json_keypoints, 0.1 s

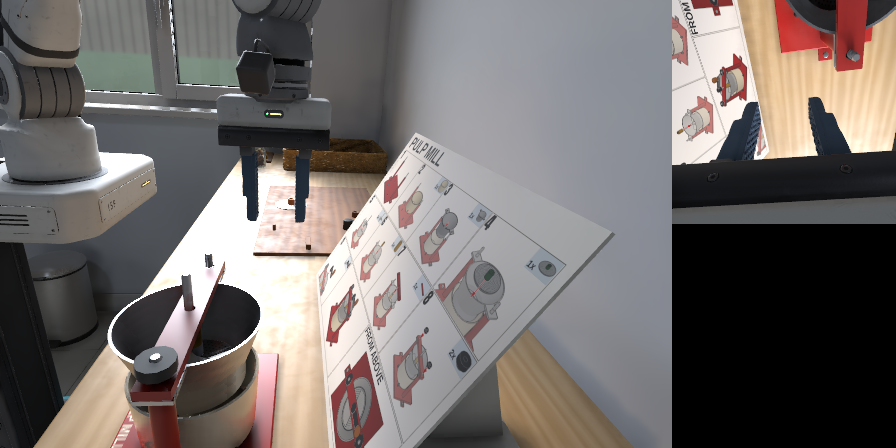R 502 -328 1058, 0 0 -100, -100 0 0, 42. Base. Camera 541 -743 1202, 7 93 -36, 100 -5 6
{"arm": {"points": [502.0, -328.1, 1178.1, 533.3, -327.9, 1058.2, 471.4, -327.7, 1058.0]}, "base": [0.0, 0.0, 0.000]}

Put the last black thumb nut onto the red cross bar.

{"arm": {"points": [517.8, -276.7, 1166.3, 549.1, -273.2, 1046.5, 487.5, -278.8, 1046.2]}}
